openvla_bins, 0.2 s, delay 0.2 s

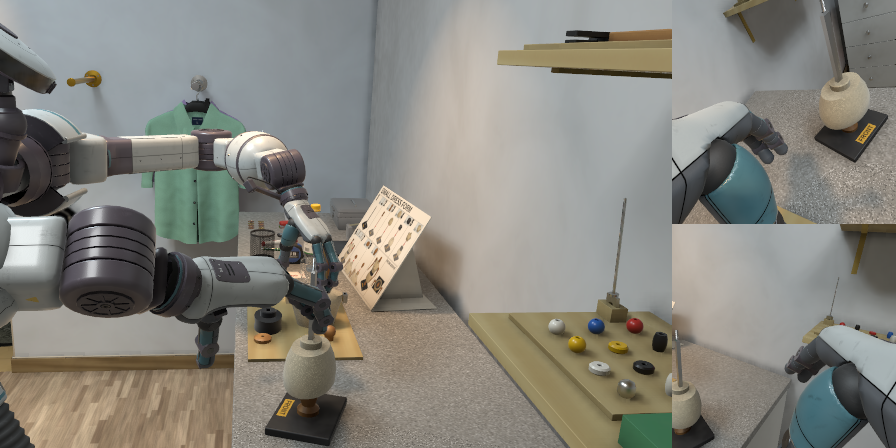R -94 137 784, 8 69 72, 92 -33 22, 119, tips 21 -14 152, 30 130 154, 6 130 155. L -72 118 1368, -14 98 16, -78 -20 59, 100, tips 21 3 153, 34 -118 155, 9 -118 154. Base. Camera 660, 5 -97 -25

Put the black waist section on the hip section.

128 128 128 128 128 128 255 128 128 128 128 128 128 128 128 128 111 134 161 118 135 138 215 128 128 128 128 128 128 128 128 128 128 128 128
